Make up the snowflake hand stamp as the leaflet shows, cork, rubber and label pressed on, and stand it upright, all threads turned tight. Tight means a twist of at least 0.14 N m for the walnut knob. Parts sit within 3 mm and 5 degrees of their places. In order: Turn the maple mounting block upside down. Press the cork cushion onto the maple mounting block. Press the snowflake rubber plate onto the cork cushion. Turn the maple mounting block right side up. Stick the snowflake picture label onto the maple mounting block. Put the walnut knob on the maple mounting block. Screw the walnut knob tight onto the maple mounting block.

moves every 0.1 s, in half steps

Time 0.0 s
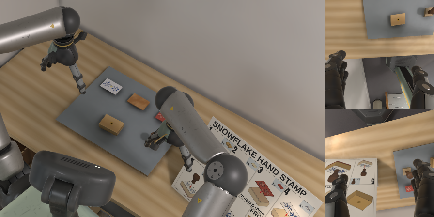C551 R546845481500600501424500564126t500425645i523574647m500574647r477574647e567759409 L461823530500600499577500436126t500576645i523426647m500426647r477426647e409742472

R501498496 L501498496
L499498496
L496498499500498500500
R499498498 L490496501501494498500
L482496503500490494500
L474496505500486492500
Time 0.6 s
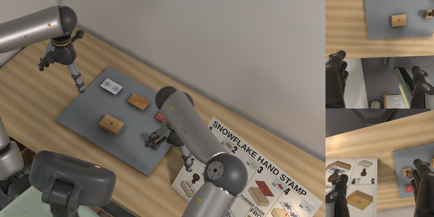C551 R546845481500600500424500564126t500425645i523574647m500574647r477574647e567759409 L459823530502600499579498439126t500576645i523426647m500426647r477426647e407743472

L469496509499482490500e474510495
L463498511499478488500e469512494
L459500510496474487500e461518495
L455504509496472485500
L451508510495470483500
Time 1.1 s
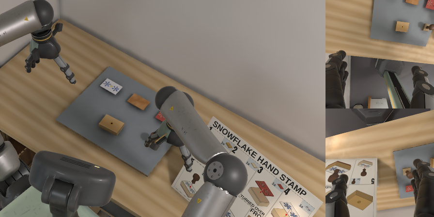C551 R546845481500600501424500564126t500425645i523574647m500574647r477574647e567759409 L449823534514599498590486458126t500576645i523426647m500426647r477426647e396748470

L448514509493468481500e447536497
L450522508490466480500e449540496
L456528506488466479500e448548498
L460536505485464477500e446558501
L466544504483464476500e449566504
